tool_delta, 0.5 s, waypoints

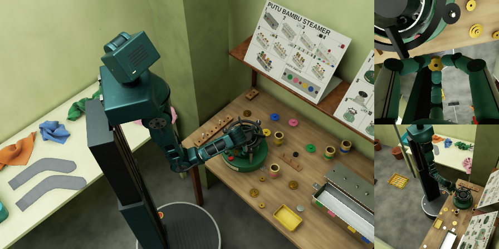R 73 1446 932, -1 100 1, -1 1 -100, 20, tips 0 -19 151, 15 9 151, -16 9 151. Base. Camera 1648, -8 79 61, 99 11 0

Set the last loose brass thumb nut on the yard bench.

R505561622500501536486t500519490i479486486m521486486 B500500500
